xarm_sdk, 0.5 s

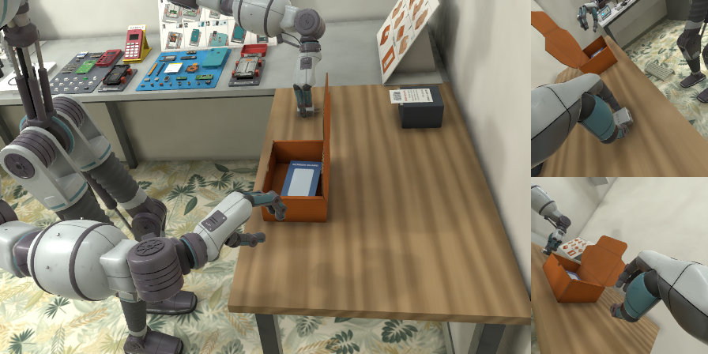R 553 -305 873, 50 50 -70, 50 50 71, 39, tips 21 28 153, 30 87 155, 6 88 155. L 583 315 770, 0 -1 -100, 1 100 -1, 16, tips 21 -32 153, 23 -83 155, 9 -54 83. Base. Camera 718 -963 1531, -18 76 -62, 98 13 -11
right.set_servo_cartesian([552.6, -304.8, 873.0, 134.8, 0.1, 135.3])
right.set_gripper_position(282)
right.move_thumb(21.2, 27.7, 152.8)
right.move_index(30.0, 87.4, 154.8)
right.move_middle(6.2, 87.7, 155.0)
left.set_servo_cartesian([582.6, 315.1, 770.3, -179.4, 0.2, 179.7])
left.set_gripper_position(116)
left.move_thumb(21.3, -32.0, 152.7)
left.move_index(22.8, -83.0, 154.5)
left.move_middle(8.5, -54.4, 83.0)
base.move(0.0, 0.0, 0.0)

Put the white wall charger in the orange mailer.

right.set_servo_cartesian([553.1, -304.5, 873.3, 134.8, 0.1, 135.3])
right.set_gripper_position(283)
right.move_thumb(21.6, 27.1, 152.9)
right.move_index(30.0, 87.6, 154.8)
left.set_servo_cartesian([582.1, 317.1, 796.5, -179.8, 0.2, 179.6])
left.set_gripper_position(12)
left.move_thumb(22.5, -45.7, 149.8)
left.move_index(24.9, -68.2, 150.7)
left.move_middle(8.6, -55.4, 78.7)
